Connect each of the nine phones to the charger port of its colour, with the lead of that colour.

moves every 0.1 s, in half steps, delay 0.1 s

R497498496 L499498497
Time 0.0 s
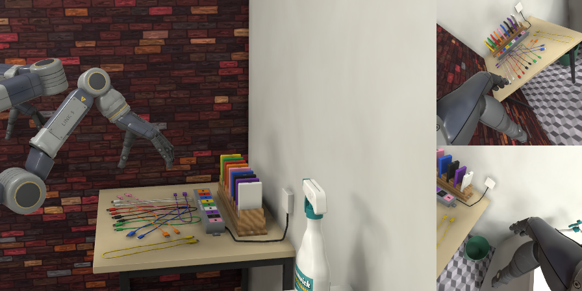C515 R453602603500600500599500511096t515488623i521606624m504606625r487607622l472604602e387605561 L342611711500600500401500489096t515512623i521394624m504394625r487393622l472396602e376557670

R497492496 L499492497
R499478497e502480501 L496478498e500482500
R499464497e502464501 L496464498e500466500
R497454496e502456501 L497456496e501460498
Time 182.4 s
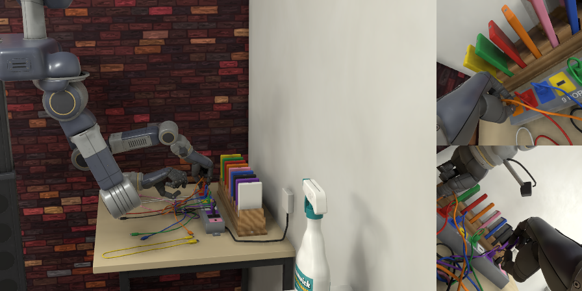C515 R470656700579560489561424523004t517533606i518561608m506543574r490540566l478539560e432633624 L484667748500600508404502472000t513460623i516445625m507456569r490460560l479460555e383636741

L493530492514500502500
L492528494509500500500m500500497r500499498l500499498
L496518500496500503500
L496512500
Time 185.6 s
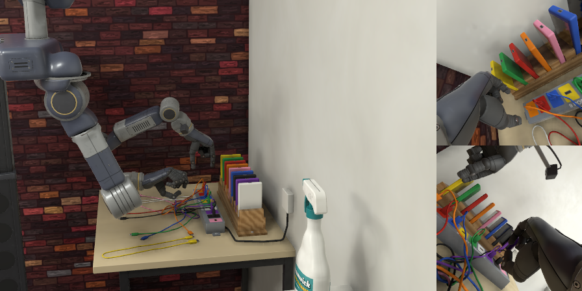C515 R471656700579560489561424523004t517533606i518561608m506543574r490540566l478539560e432633624 L484647748497599510404500472043t515492626i514411627m506457574r490460566l478461559e391631746

hold
hold
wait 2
Rt501497504i499503504
Rt501487513i497516515
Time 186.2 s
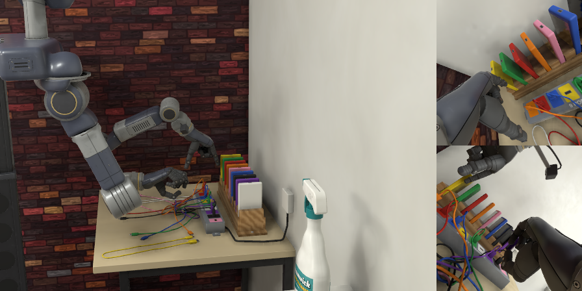C515 R471656700579560489561424523004t517533606i518561608m506543574r490540566l478539560e432633624 L484647748497599510404500472071t515512623i515396624m506457574r490460566l478461559e391631746

Rt500471518i497533517
Rt498462513i498539510
Rt498469505i500525502
Rt498483499
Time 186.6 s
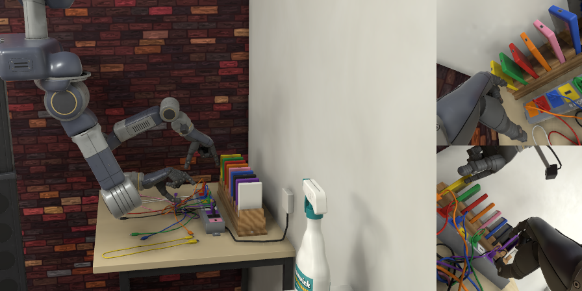C515 R471656700579560489561424523047t518507624i515593626m506543574r490540566l478539560e432633624 L484647748497599510404500472071t515512623i515396624m506457574r490460566l478461559e391631746

Rt498493498i500504499
Rt499497499
Rt499502501i500498501 Lt500496501i500502500
R498496499504502506500t500514501i500489501 L492496503500498504500t500485501i500510501
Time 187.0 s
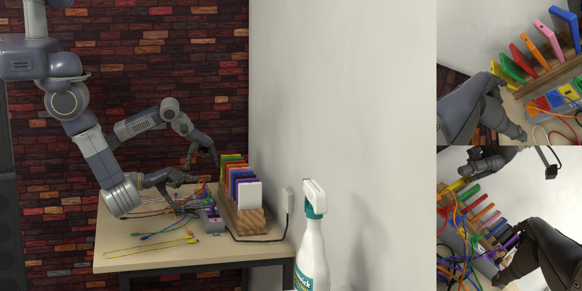C515 R471656700579560489561424523070t515489623i515604624m506543574r490540566l478539560e432633624 L484647748497599510404500472071t515512623i515396624m506457574r490460566l478461559e391631746

R501492498508502515500t500515501i500488501 L482494509499494511500t500484499i500512501
R504490497517504528500i500488500 L467502518499484520500t500487496i500510500
R504490497527504542500t500509500i500489500 L450514525498476528500t500490491i500510491
R504492495530506548500t500512500i500488500 L435524529497470530500t500489484i500511485
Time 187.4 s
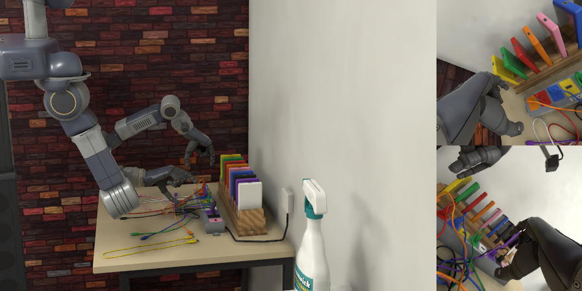C515 R471656700571570492570430517049t515503625i515591626m506543574r490540566l478539560e431633622 L480647750489599510406493466048t516496623i515408626m506457574r490460566l478461559e393630747

R506494496531510550500t500512500i500489500 L428528530496466527500t501489486i501511483
R506494496529512550500t500510500i500489500e485506495 L423532527497462521500t500489491i501510490
R505494498530512548500t500509500i500488500 L421532526500460513500t500490497i501510496
R508492497529516547500t500509500i500488500 L418532523505460507500t500495499i501510499
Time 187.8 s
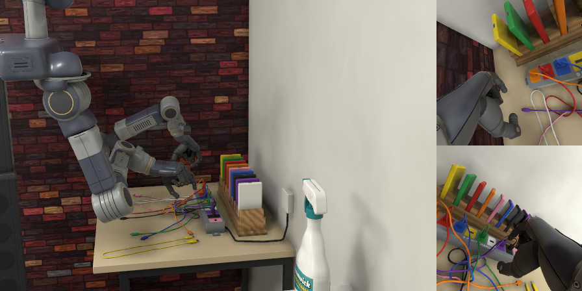C515 R471655700541591507591459498030t515515625i515577626m506543574r490540566l478539560e427635619 L465653756469595501421475445028t517482607i516423608m506457574r490460566l478461559e390632746

R508492497526520548500t500509500i500494500 L414530517511460501500i501505500
R508492497523520549500i500497500 L413530511518462495500i500504500
R510490498520522552500t500504499i500493499m500500499r500500499l501501499 L412530507523464493500i500502500
R512486499513520553500t500504500i500497500m499500500l501500500e555478524 L415528501527468495500t500497500
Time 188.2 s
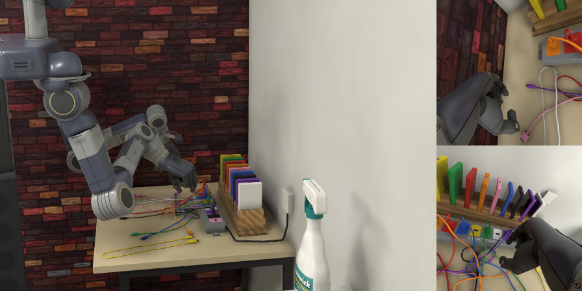C515 R472654700508597523598496480015t515525625i515567626m506543574r490540566l478539560e428635622 L446660760468595498441479422018t517477606i517432608m506457574r490460566l478461559e375638738

R511482501508518553500t500505499i500495499m500500499e560472527 L416526495531472499500t501496500
R513478502505512555500t500499500i500501500m500500501e560468528 L419526488534476507500t500498500i500503499m500500499
R513472504505504555500t500501500e557462529 L422528483533480514500t500501500i500500499m500499500
R511472505504496548500 L440530482527484517500t501500500i500499500
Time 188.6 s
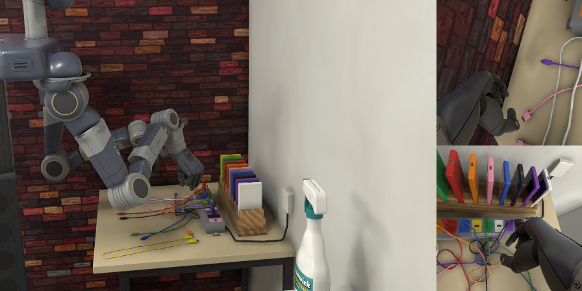C515 R474650701474591531588536469008t515530624i515562625m506543574r490540566l479539559e439629627 L428666760468594512460498408014t517474606i517433608m506457574r490460566l478461559e359640724

R507478503504492537500t500501500 L463532485519490516500t501499500i500499500m500500501
R504486502505494522500 L484524492511494510500t500498500
L493510497
hold
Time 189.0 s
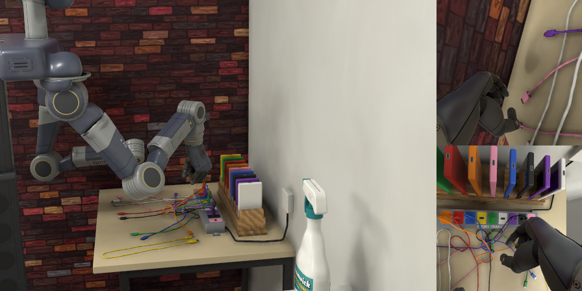C515 R475645702448579533575560473009t515529624i515564625m506543575r490540566l479539560e447624631 L419673758457587523468509406014t518474606i517433607m506456574r490460566l478461559e354640721

R496500498500500500500 L498498499
hold
hold
R501500498
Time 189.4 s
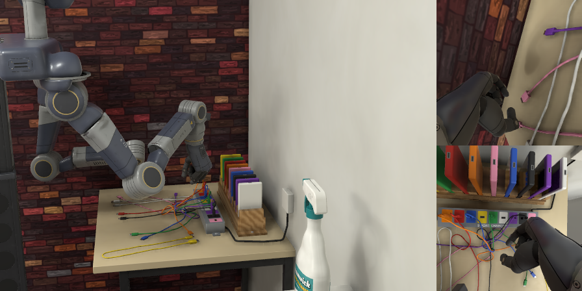C515 R475645702448579533575561473009t515529624i515564625m506543575r490540566l479539560e447624631 L419673757457587523468509406013t517473606i517433607m506457574r490460566l478461559e354640721

R501500498 L500500500
R500500500
hold
hold
L507520503500504500500
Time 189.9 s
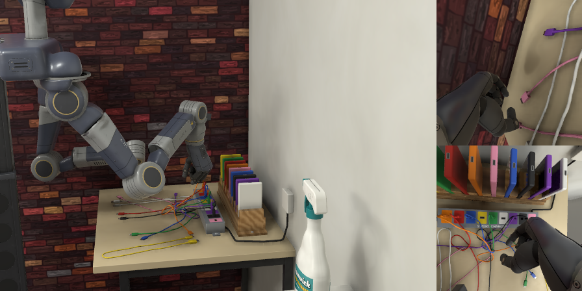C515 R475645702448579533575561473009t515529624i515564625m506543575r490540566l479539560e447624631 L419673758457587523468509406013t517473606i517433607m506457574r490460566l478461559e354640721

L513540506500508500500
L512538503500506500500
L507526499
L503516499
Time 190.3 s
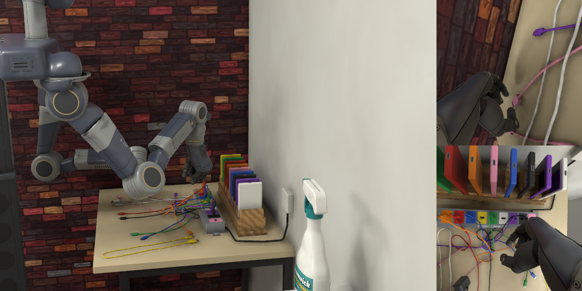C515 R475645702448579533575561473009t515529624i515564625m506543575r490540566l479539560e447624631 L421679759458587525464509407013t517473606i517433607m506457574r490460566l478461559e354640721

L498510499
hold
hold
Lt501501501
